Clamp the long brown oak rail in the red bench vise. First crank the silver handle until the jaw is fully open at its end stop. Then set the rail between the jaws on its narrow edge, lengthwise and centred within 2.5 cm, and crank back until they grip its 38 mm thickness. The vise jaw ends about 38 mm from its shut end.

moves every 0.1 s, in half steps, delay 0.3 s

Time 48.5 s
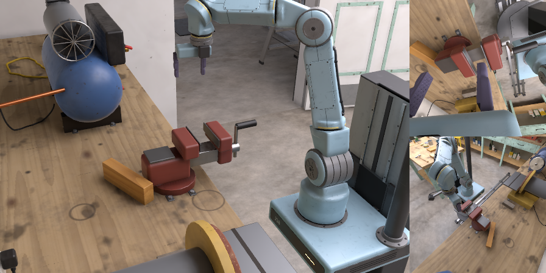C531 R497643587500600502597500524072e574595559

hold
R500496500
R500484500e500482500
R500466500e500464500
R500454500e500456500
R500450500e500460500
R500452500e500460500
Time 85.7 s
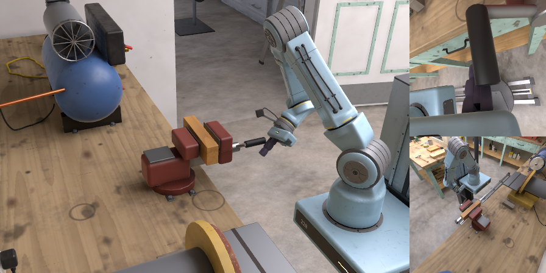C531 R543693559437562452465532588000e556590546

R458482602
R460518596
R463550585
R471576567
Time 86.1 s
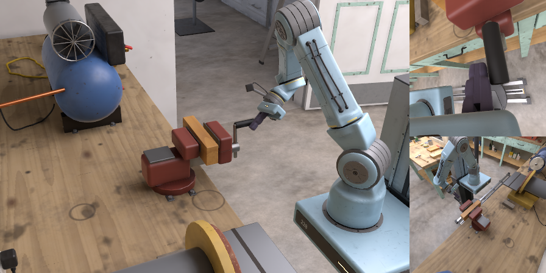C531 R535682577438562452464532588000e558590549

R482594546
R493604515
R503608488
R513598461e462562521
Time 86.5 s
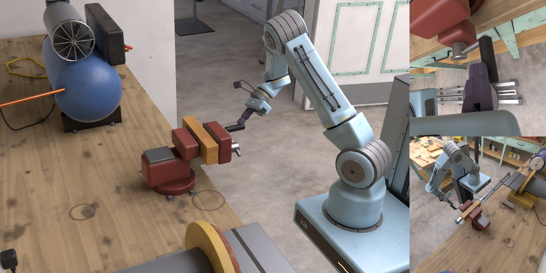C531 R528694593437561452464532588000e551605564

R521588442e463554511
R528576425e468544505
R533560413500500500500e472536498
R534528405e477512486
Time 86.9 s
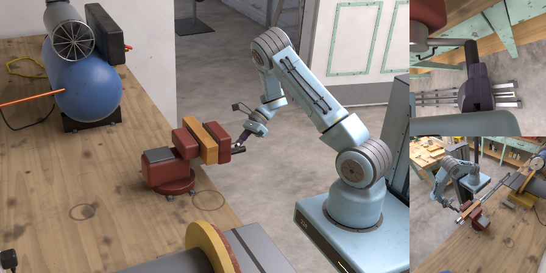C531 R530716588437561452464532588000e544619569

R536496401e484488475
R535458409e495458462
R530432419
R523410436
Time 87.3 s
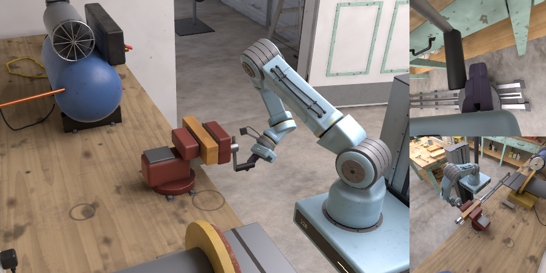C531 R537726570437561453464531588000e539622567

R514400455
R503394484
R491392511
R479404542
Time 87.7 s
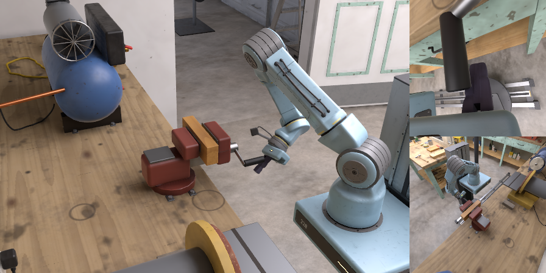C531 R543711555437562453464531588000e544605555

R467418565e539454465
R463434583e523480488
R459450594
R458476602
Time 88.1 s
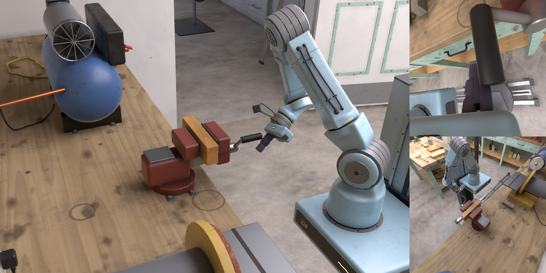C531 R540690560437561452465532588000e555589544

R458504600
R461538587
R468568575
R478590554
